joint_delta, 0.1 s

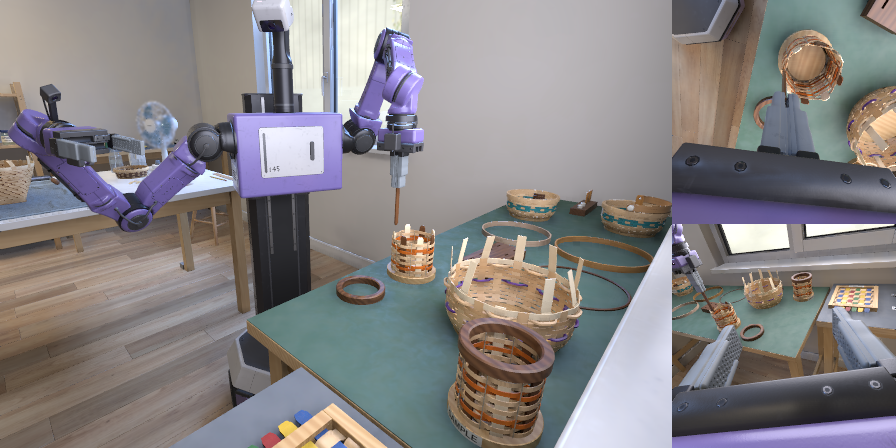R joints -6 45 -125 114 87 100 -69, 414 -424 319, 67 73 -13, 74 -67 0, 94. L joints 159 11 23 101 1 -75 -12, 483 157 225, 0 0 -100, 87 49 0, 2. Torso joints 621. Base. Camera 1213 -299 400, -88 36 -31, 38 93 0

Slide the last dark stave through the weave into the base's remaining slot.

L489497495511487528497498
